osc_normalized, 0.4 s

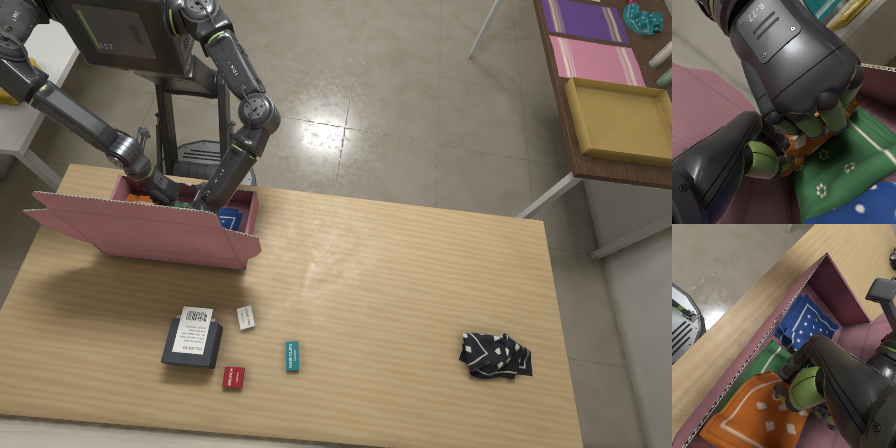R 442 112 74, 13 -38 -92, 5 92 -38, 0, tips 14 30 124, 20 45 124, 5 47 125, -13 47 122, -28 49 110. L 541 111 69, 12 -38 -92, 4 92 -38, 0, tips 17 -40 124, 21 -55 125, 4 -49 127, -12 -47 122, -27 -49 109. Base. Camera 941 561 1082, -43 6 -90, -6 99 10

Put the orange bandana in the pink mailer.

[0.005, 0.167, -0.175, -0.078, 0.001, -0.002, 1.00, 0.000, 0.000, 0.000, 0.000, 0.000, 0.000, 0.000, 0.000, 0.000, 0.000, 0.000, 0.000, 0.000, 0.000, 0.000, 0.002, 0.167, -0.176, -0.081, 0.000, -0.013, 1.00, 0.000, 0.000, 0.000, 0.000, 0.000, 0.000, 0.000, 0.000, 0.000, 0.000, 0.000, 0.000, 0.000, 0.000, 0.000, 0.000, 0.000, 0.000]
